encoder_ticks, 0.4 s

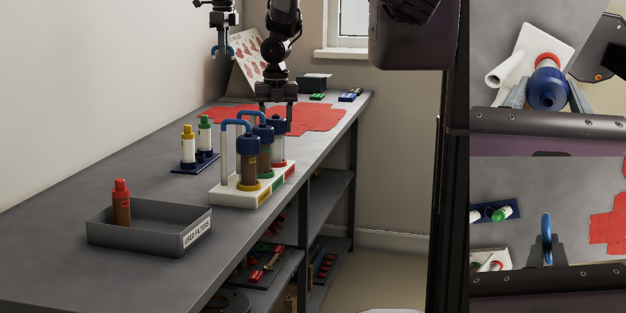R joints 133 43 -142 84 -73 32 -41, 539 -364 301, 0 0 -100, -30 -95 0, 11. L joints 119 -5 -131 107 -41 16 -68, 377 -28 139, 0 0 -100, -100 -7 0, 57. Torso joints 750. Base. Camera 375 1831 582, 6 -96 -27, -100 -6 -1
3558,2537,432,3000,1212,2408,1582,11,3397,1991,555,3264,1579,2232,1279,57,750,0,0,2048

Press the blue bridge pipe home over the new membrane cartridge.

3558,2537,432,3000,1212,2408,1582,0,3401,1990,552,3266,1583,2234,1259,72,750,0,0,2048
